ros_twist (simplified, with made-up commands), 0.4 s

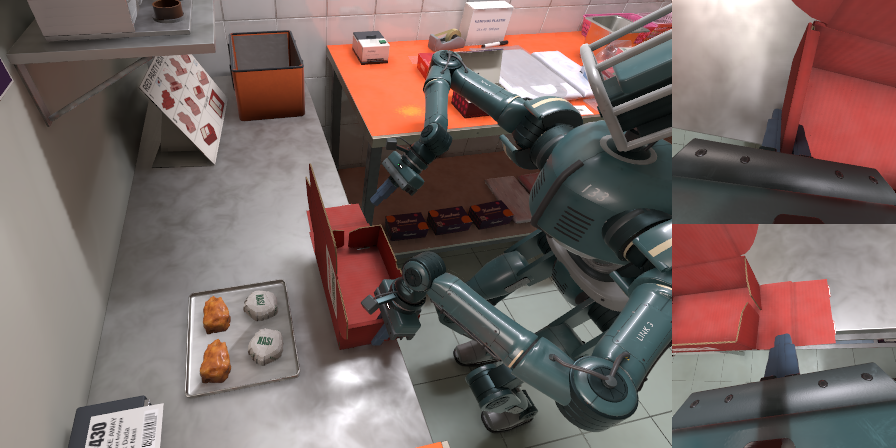R 461 -203 892, 67 12 -73, 18 -98 0, 0. L 550 134 822, 33 2 -94, 2 -100 -2, 9. Base. Camera 744 533 1588, -17 -68 -71, -98 21 3

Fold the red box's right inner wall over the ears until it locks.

right_twist: {linear: {x: -0.046, y: -0.096, z: -0.149}, angular: {x: 0.02, y: 0.00, z: 0.23}}
right_gripper: {position: 0.000}
left_twist: {linear: {x: 0.000, y: 0.000, z: 0.000}, angular: {x: 0.00, y: 0.00, z: 0.00}}
left_gripper: {position: 0.000}
cmd_vel: {linear: {x: 0.000, y: 0.000}, angular: {z: 0.000}}
